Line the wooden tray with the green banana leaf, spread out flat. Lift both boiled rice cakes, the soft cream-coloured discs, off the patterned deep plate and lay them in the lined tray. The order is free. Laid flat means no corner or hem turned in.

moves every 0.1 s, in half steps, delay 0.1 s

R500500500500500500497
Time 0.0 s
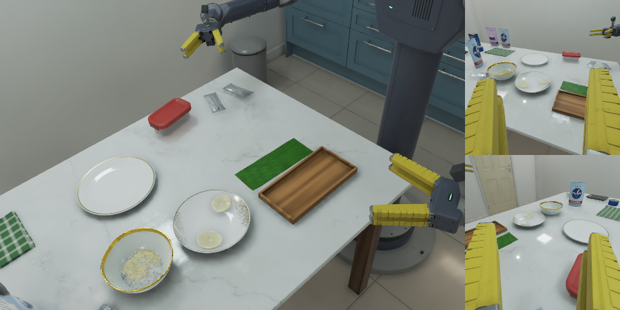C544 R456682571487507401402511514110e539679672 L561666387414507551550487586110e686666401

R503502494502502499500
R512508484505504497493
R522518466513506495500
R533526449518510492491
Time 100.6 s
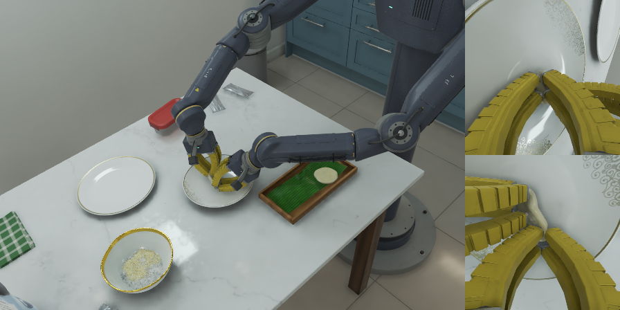C544 R459743482516598493404518523000e503652545 L465743468428568514434427518003e593691456

R490498499500504500500
R493498500
hold
hold
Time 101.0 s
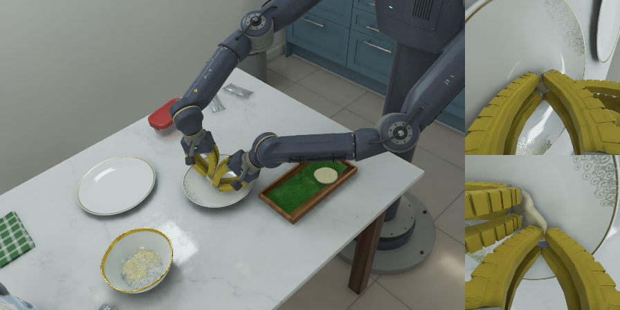C544 R457743481516598492405518525000e505653542 L465743468428568514435427518003e593691456

R497500499499504503500
R496500498500508504500
R495500499501512506500
R495500499501514506500
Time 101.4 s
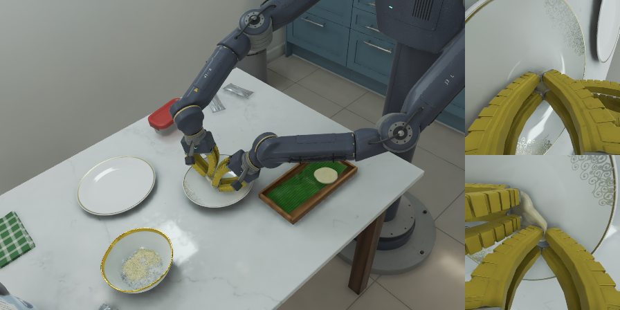C544 R457743481515599492405516528000e503652544 L465743468428568514435427518003e593691456

R493500500502514508500
R496500500504514507500
R496502498503514505500
R496502500503514505500
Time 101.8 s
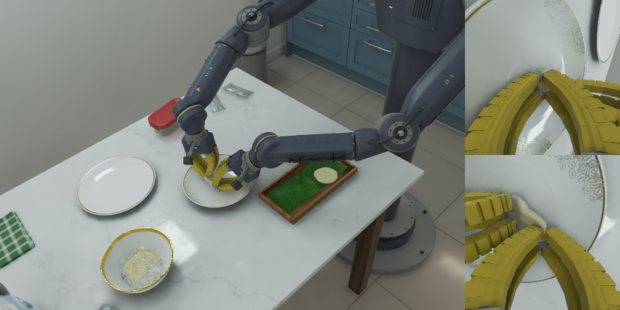C544 R456743481509599493408511537000e501650546 L465743468428568514435427518002e593691456

R496502500501512506500
R496500500500508504500
R497500499501504502500
hold
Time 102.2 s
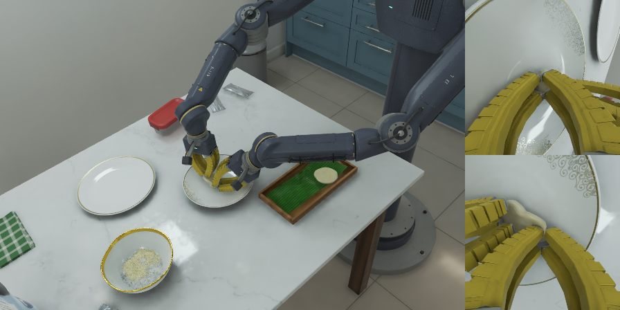C544 R455743481505600493411508545000e500649547 L465743468428568514435427518003e593691456

hold
R498500501
hold
hold
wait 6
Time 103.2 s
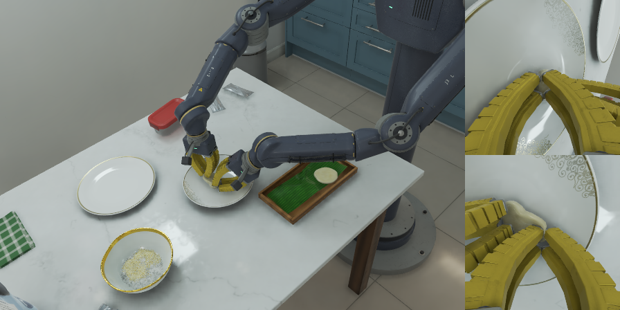C544 R455743481505600494411507545000e501649547 L465743468428568514435427518002e593691456

hold
hold
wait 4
R500500500 L502502499
R502500499 L503496498500500500510
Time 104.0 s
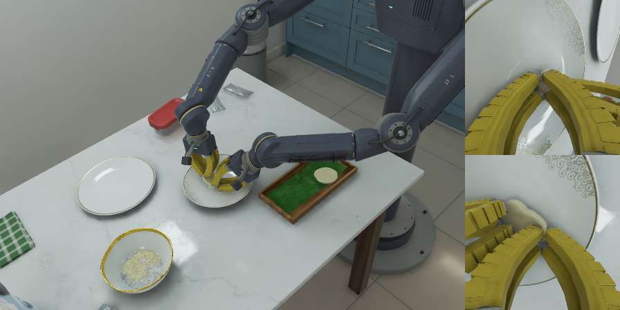C544 R455743481505600494411507545000e501649547 L465743468428568514435427518003e593691456

R504498500 L508488498
R506496499 L514480496500500500529
R506494499 L526474492
R508492498498496501500 L537468488500500500540
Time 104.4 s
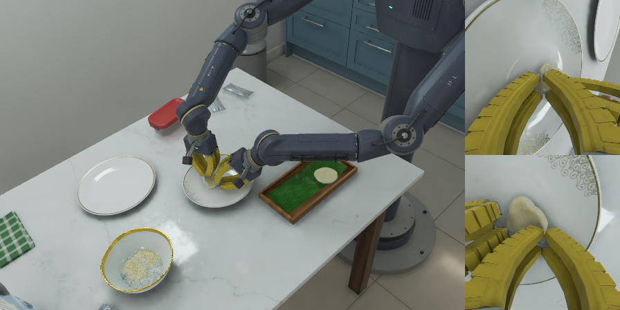C544 R456743481505600494411507545000e500649547 L467740468428568514434427518008e595691454

R508484498496492505500 L548466484498500501534
R507474500492490507500 L553464483499500503536
R507466500489486509500 L556464481499500505500
R507460500487484510500 L558462480499498505520
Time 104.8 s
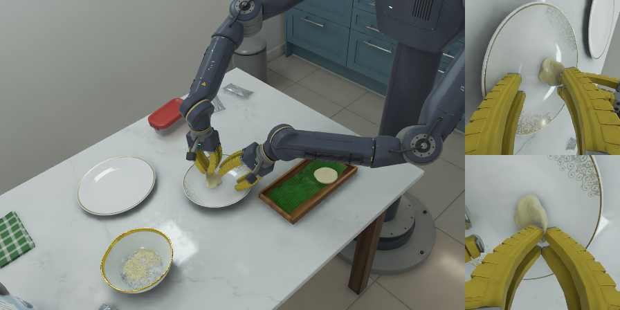C544 R458739480502600490408505540000e497645552 L477733464427567513435426519061e604694445

R507458500484482509500 L558460480499498505500
R504456500483482510500 L554464481499498505500
R504466500487484510500 L541472483498500504500
R504474500491488508500 L529482490499500503500
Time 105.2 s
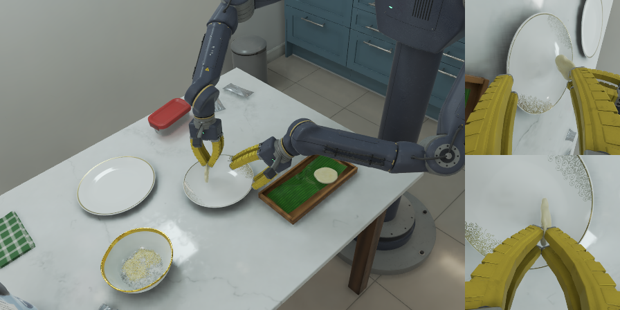C544 R459730480496598480404501527000e491637564 L488725460424564510438424519076e616696436

L513490495
R498496501
R502500499499500498500
R502500499 L500500500
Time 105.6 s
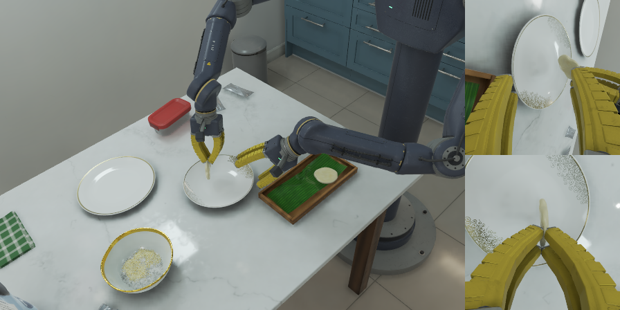C544 R459728480494597477403500524000e489635568 L491724459423564510439423519076e620696434

hold
hold
hold
hold
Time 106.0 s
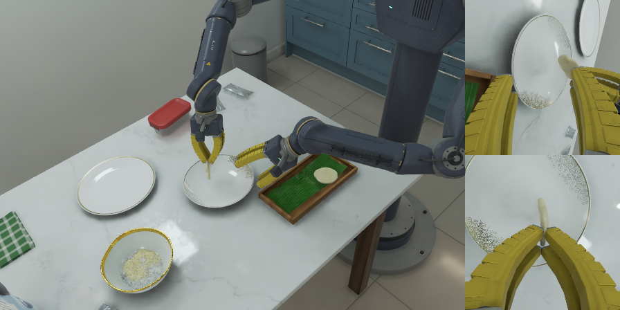C544 R459728480495597476403500524000e489635568 L491723459424564510439423519076e620696434

hold
hold
hold
hold
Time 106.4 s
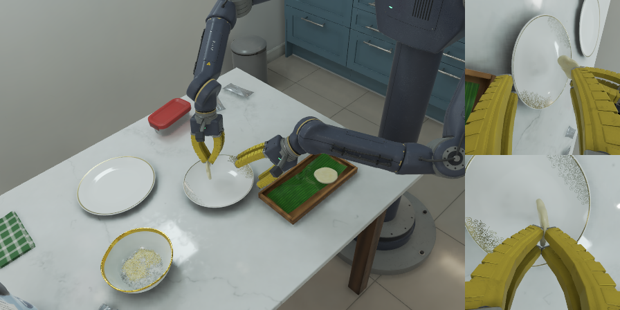C544 R459728480495597476403500524000e489635568 L491724459424564510439423519076e620696434

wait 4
R502496499500498500500 L510492490496504500500
R505490497501494497500 L524484477492508502500
R510482497502488496500 L543470459488512503500e542472446
R515476494503484494500 L559460450484516505500e557462430
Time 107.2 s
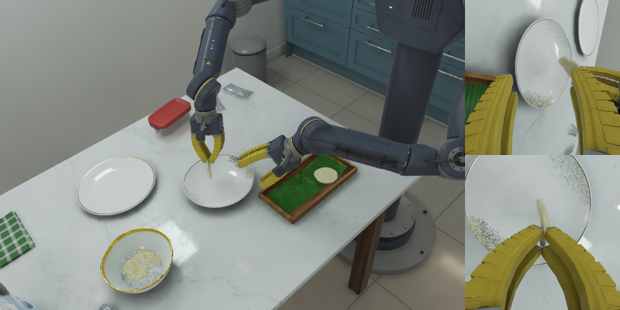C544 R460727480496597477402501521000e489635568 L494721456423563510440424524076e622695431

R522472494503482494500 L570450437480520505500e569452423
R530472492502480492500 L575448434480522505500
R546478487504476491500 L575448434479522503500
R564486484505472488500 L574452436479524503503
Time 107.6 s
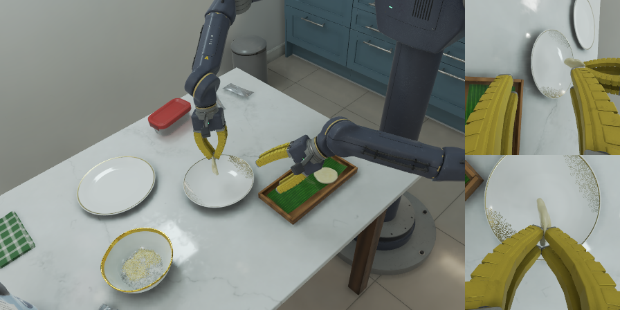C544 R465721479504598479400506508000e489632567 L508711444423562512447426542076e635687417

R586492476506468487500 L571458438477526504500
R597498476506466487500 L567468443475526505506
R606500471505466485500 L561476446473528506500e570444457
R605500474505466485500 L561482449473528506508e568444461
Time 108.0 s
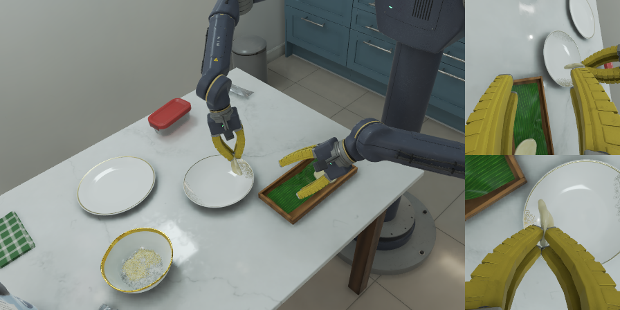C544 R483720474516597485402514486000e491630562 L522704432423562514459434563077e650676405

R607500473505466485500 L559484450473528506500
R605500474506466487500 L558486453473528506500
R605500474506466487500 L558484453472528507500
R603500475505466485500 L558486453472528507504
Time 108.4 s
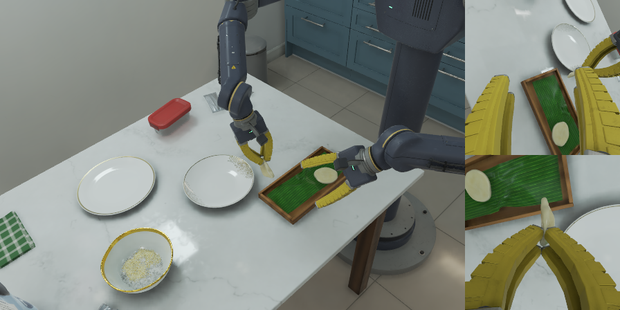C544 R504720468528596494410524464000e494631553 L534700422423562518476447581084e664665399

R595504477505468485500 L558484453473528506500
R582512478505472488500 L557484451472528504500
R557528483502482492500 L557486451472528504500
R532542491501490495500 L555486455475528505500
